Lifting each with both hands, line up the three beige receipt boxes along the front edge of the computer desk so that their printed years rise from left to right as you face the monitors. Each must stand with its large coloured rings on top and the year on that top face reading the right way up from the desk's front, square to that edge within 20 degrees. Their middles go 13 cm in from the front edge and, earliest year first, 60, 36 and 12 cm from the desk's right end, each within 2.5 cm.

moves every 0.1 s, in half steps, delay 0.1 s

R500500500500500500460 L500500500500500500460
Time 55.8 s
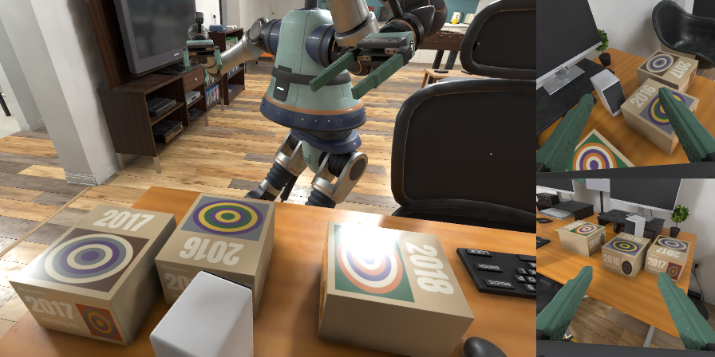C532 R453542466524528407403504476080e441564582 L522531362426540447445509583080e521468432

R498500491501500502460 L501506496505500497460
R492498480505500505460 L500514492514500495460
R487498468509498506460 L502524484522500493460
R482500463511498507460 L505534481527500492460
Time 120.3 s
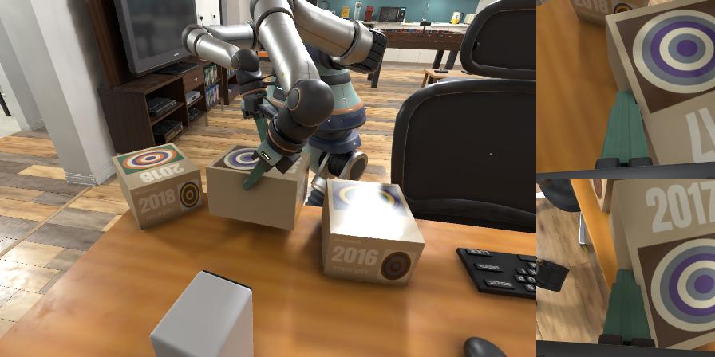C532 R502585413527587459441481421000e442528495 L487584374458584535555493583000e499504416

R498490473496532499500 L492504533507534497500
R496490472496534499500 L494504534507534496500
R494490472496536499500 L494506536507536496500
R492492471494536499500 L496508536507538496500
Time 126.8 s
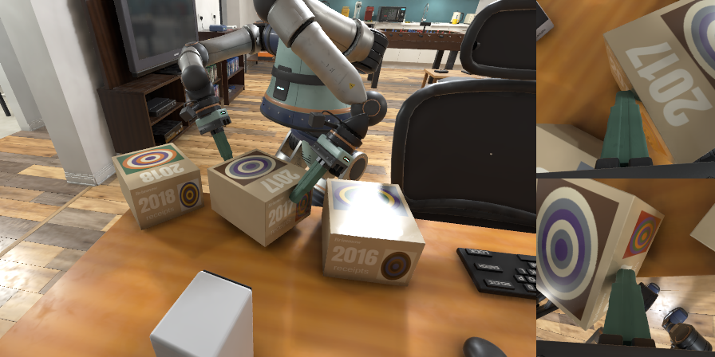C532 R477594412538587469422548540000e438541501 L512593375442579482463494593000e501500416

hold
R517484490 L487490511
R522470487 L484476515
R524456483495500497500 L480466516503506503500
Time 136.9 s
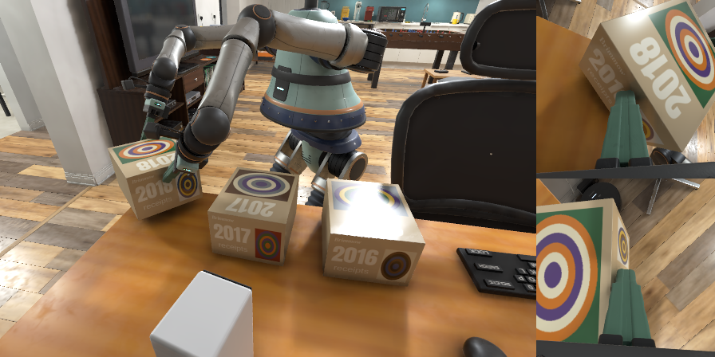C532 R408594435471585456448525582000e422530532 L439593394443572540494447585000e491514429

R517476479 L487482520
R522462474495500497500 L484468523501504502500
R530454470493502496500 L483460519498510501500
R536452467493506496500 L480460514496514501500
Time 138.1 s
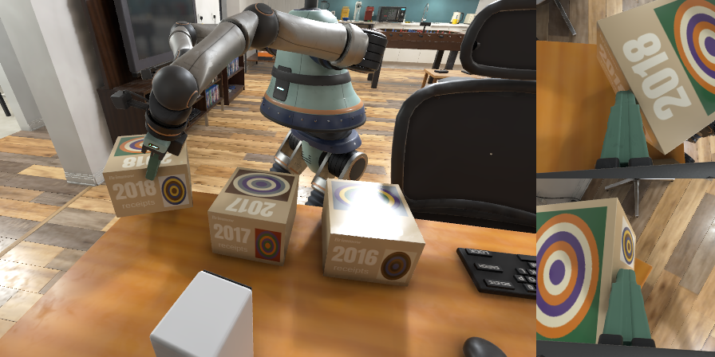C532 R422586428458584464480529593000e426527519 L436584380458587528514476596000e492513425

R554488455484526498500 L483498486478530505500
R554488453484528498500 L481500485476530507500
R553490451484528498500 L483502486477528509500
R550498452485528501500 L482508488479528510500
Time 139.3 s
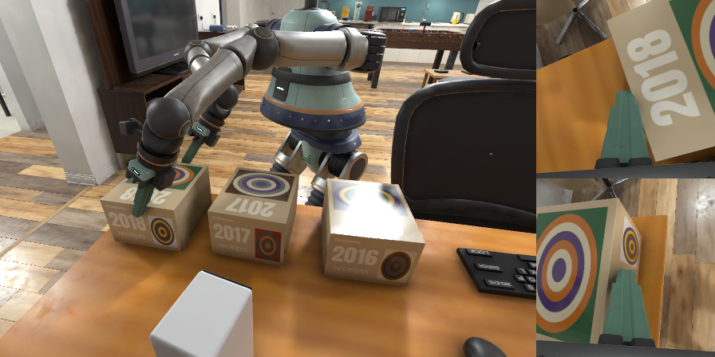C532 R439601417446581476516538591000e442539496 L431598366456590508542513590000e493524420

hold
R503496507496498499500 L494510501502502499500
R506490528500500498500 L490502479500500500500
R503464530 L492472473498500500500
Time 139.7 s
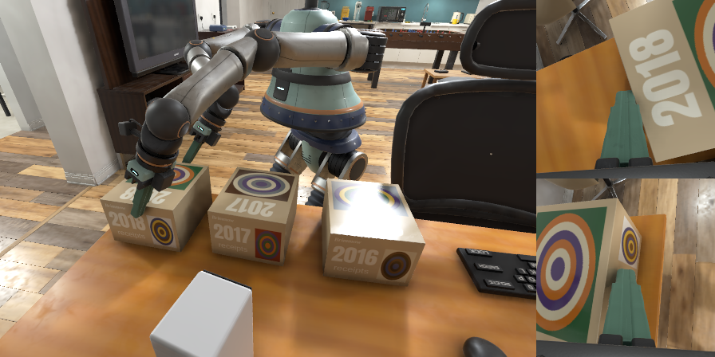C532 R440601419447581475516538591000e441539496 L431598365456590508542513590000e493525420

R501442521 L502440482500500500500
R495446521503500503500 L522428495503496503500
R491466531507502506500 L544438504508488508500
R486488544510502511500 L567448512514484511500
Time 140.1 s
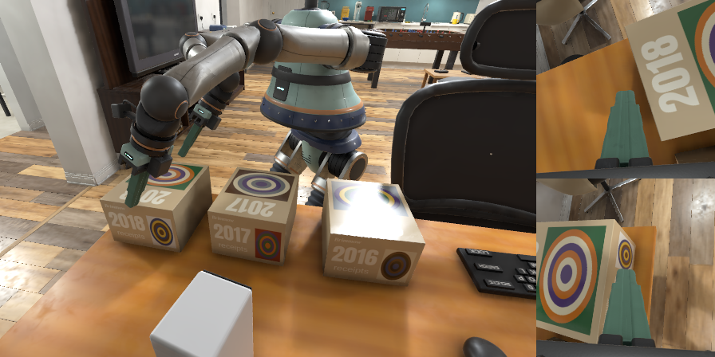C532 R440591424446581477516537592000e438534500 L433586362455589508540512591000e494521418

R483506556512500511540 L585456516515480514540
R481516561514500511540 L594464518517480514540
R482518559514500511540 L596468518517480514540
R482518559514500511540e487498520 L596472518517480514540
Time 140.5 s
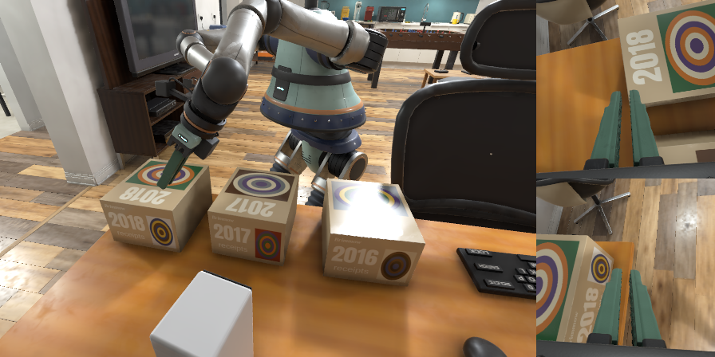C532 R436592436439578484513530595014e434532504 L451577366444582510525505597014e494507427

R482520559514500511540e487494520 L596474520518480512540
R480520557512500511540 L596480520518480512540e523458491
R481520555512502511540 L590484519517480514540e524462483
R485520546512502511535 L576488518516482512535e523472479
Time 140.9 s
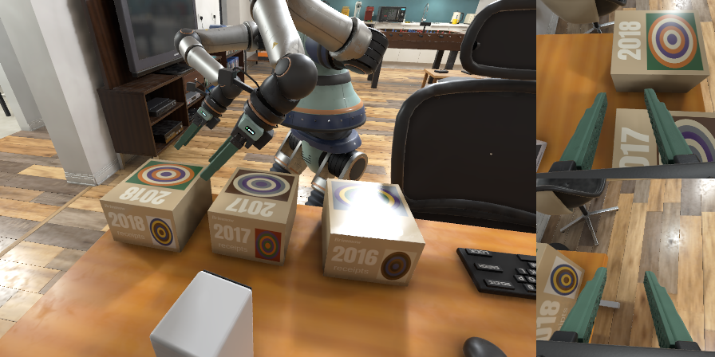C532 R432596449432573491511522597050e431532509 L472572371434574509509495599050e497497428

R489518537512500511500 L560494514514484509500
R492512527508500508500 L545500511512488509500
R493508519507500506500 L531502507509490506500
R495506511 L517500506505494503500
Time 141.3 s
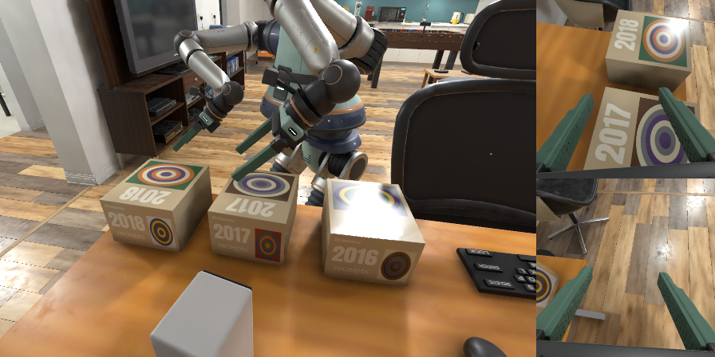C532 R429599456427568496510516598080e430533510 L484571374427568508498486599080e501492424

hold
hold
hold
L500502500
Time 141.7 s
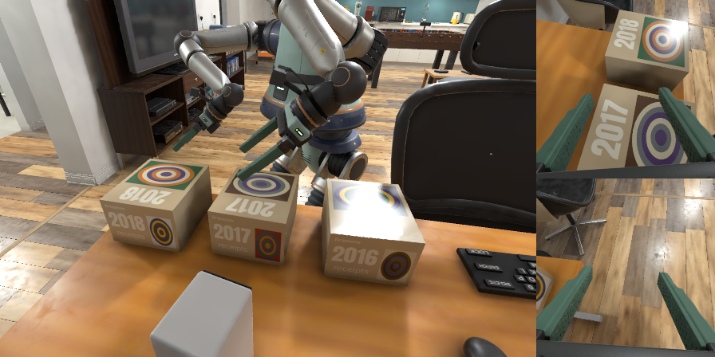C532 R429600457427568497510515598080e430533511 L485570374426567508497485599080e502491423

hold
hold
hold
hold
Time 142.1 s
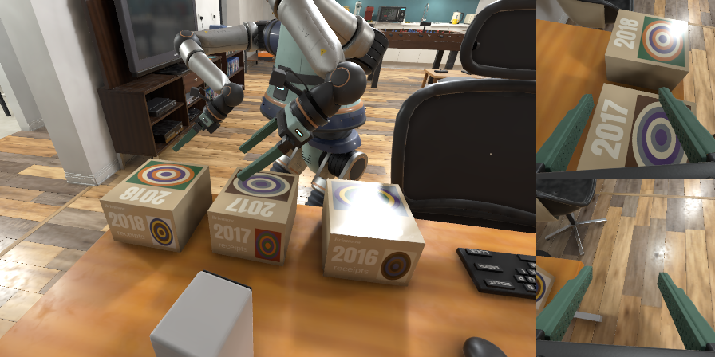C532 R429600457427568497510515598080e430533511 L485571374426567508497485599080e502492423

hold
hold
hold
hold
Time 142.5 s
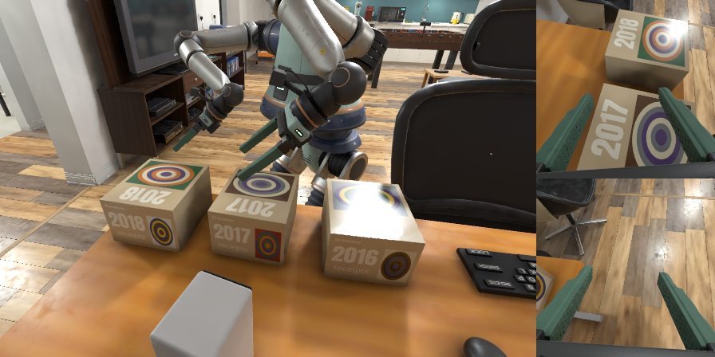C532 R429600457427568497510515598080e430533511 L485571374426567508497485599080e502492423

done
